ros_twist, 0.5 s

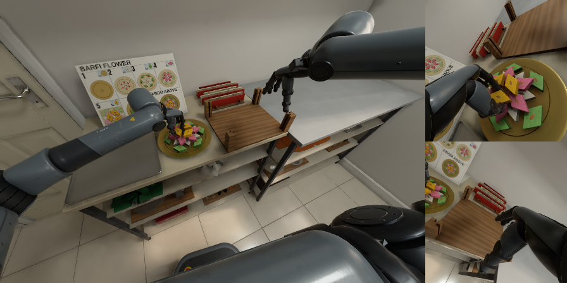R 498 -346 229, 0 0 -100, 100 0 0, 96, tips 17 -13 122, 29 106 123, 6 107 125, -18 107 121. L 615 15 60, 0 1 -100, -80 60 1, 16, tips 17 -22 124, 25 -65 125, 6 -44 66, -13 -42 59. Camera 126 -20 499, 65 -17 -74, -25 -97 0

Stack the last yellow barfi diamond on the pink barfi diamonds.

right_twist: {linear: {x: 0.000, y: 0.000, z: 0.000}, angular: {x: 0.00, y: 0.00, z: 0.00}}
right_gripper: {position: 0.096}
right_thumb: {thumb_x: 0.000, thumb_y: 0.000, thumb_z: 0.000}
right_index: {index_x: 0.000, index_y: 0.000, index_z: 0.000}
right_middle: {middle_x: 0.000, middle_y: 0.000, middle_z: 0.000}
right_ring: {ring_x: 0.000, ring_y: 0.000, ring_z: 0.000}
left_twist: {linear: {x: 0.000, y: -0.001, z: -0.008}, angular: {x: 0.00, y: 0.00, z: 0.02}}
left_gripper: {position: 0.013}
left_thumb: {thumb_x: -0.002, thumb_y: 0.010, thumb_z: 0.001}
left_index: {index_x: 0.000, index_y: -0.013, index_z: 0.004}
left_middle: {middle_x: 0.000, middle_y: 0.000, middle_z: 0.000}
left_ring: {ring_x: 0.000, ring_y: 0.000, ring_z: 0.000}
